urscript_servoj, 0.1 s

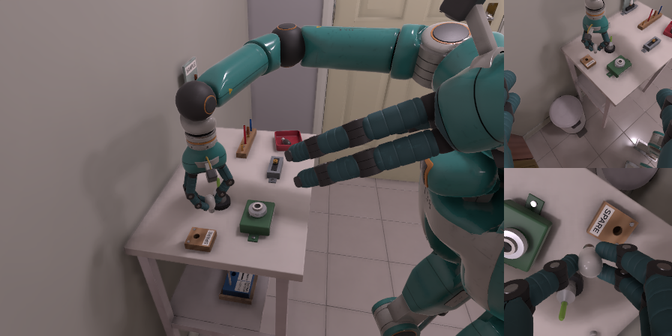R joints 93 57 -74 86 -90 85 -143, 548 -201 116, 0 0 -100, 98 22 0, 13, tips 0 -15 145, 12 15 147, -12 14 146. L joints 75 69 -5 134 -80 82 -70, 383 106 424, 43 -67 -61, -87 -48 -10, 126, tips 0 75 145, 12 -74 147, -12 -74 147. Torso joints 451. Base. Camera 518 350 584, -10 -81 -58, -99 15 -4
servoj([1.6195, 0.9887, -1.2930, 1.4984, -1.5622, 1.4782, -2.5045]) # right
rq_move(229) # right
set_thumb([0.000, -0.015, 0.145]) # right
set_index([0.012, 0.015, 0.147]) # right
set_middle([-0.012, 0.014, 0.146]) # right
servoj([1.3105, 1.2013, -0.0805, 2.3343, -1.4049, 1.4275, -1.2297]) # left
rq_move(0) # left
set_thumb([0.000, 0.075, 0.145]) # left
set_index([0.012, -0.074, 0.147]) # left
set_middle([-0.012, -0.074, 0.147]) # left
set_torso([0.451])
set_base([0.000, 0.000, 0.0000])

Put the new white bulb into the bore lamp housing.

servoj([1.5774, 1.1157, -1.2788, 1.7336, -1.5613, 1.4654, -2.6633]) # right
rq_move(255) # right
set_thumb([0.000, -0.005, 0.141]) # right
set_index([0.012, 0.006, 0.144]) # right
set_middle([-0.012, 0.007, 0.143]) # right
servoj([1.3106, 1.2021, -0.0797, 2.3344, -1.4045, 1.4280, -1.2296]) # left
set_base([0.000, 0.000, 0.0001])
